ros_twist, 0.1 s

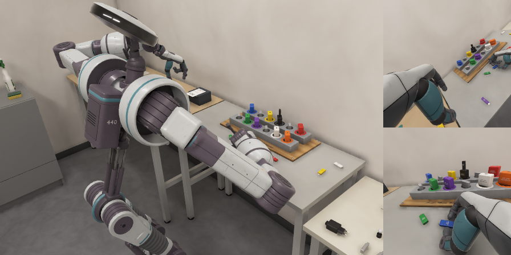R 637 18 -1, 6 64 -77, 100 -10 0, 14, tips 25 34 133, 26 83 135, 8 54 93. L 533 397 324, 0 1 -100, -97 26 0, 37, tips 21 -18 153, 21 -97 154, 9 -55 93. Base. Camera -432 -1093 1008, 49 72 -50, 79 -61 -9

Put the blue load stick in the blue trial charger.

right_twist: {linear: {x: 0.000, y: 0.000, z: 0.000}, angular: {x: 0.00, y: 0.00, z: 0.00}}
right_gripper: {position: 0.008}
right_thumb: {thumb_x: 0.000, thumb_y: 0.000, thumb_z: 0.000}
right_index: {index_x: 0.000, index_y: 0.000, index_z: 0.000}
right_middle: {middle_x: 0.000, middle_y: 0.000, middle_z: 0.000}
left_twist: {linear: {x: 0.000, y: 0.000, z: 0.000}, angular: {x: 0.00, y: 0.00, z: 0.00}}
left_gripper: {position: 0.037}
left_thumb: {thumb_x: 0.000, thumb_y: 0.000, thumb_z: 0.000}
left_index: {index_x: 0.000, index_y: 0.000, index_z: 0.000}
left_middle: {middle_x: 0.000, middle_y: 0.000, middle_z: 0.000}
cmd_vel: {linear: {x: 0.000, y: 0.000}, angular: {z: 0.00}}
